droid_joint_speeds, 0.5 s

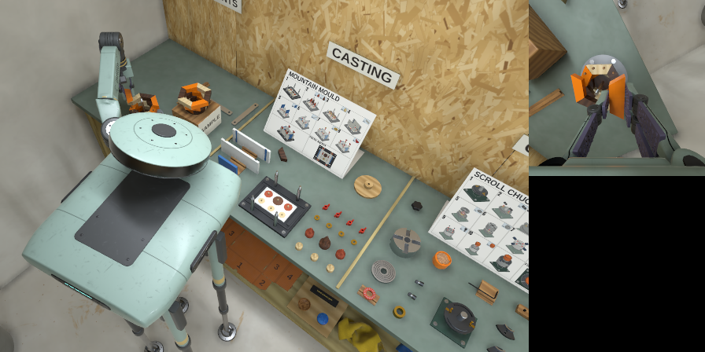R joints -90 110 78 55 78 111 163, 536 530 182, 0 -1 -100, -73 69 -1, 23. Torso joints 606. Base. Camera -350 -478 1318, 55 23 -81, 44 -90 5

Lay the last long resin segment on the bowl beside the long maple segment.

[-0.04, -0.12, 0.05, 0.09, 0.06, -0.12, -0.05, 0.89, 0.000, 0.000, 0.000, 0.000]
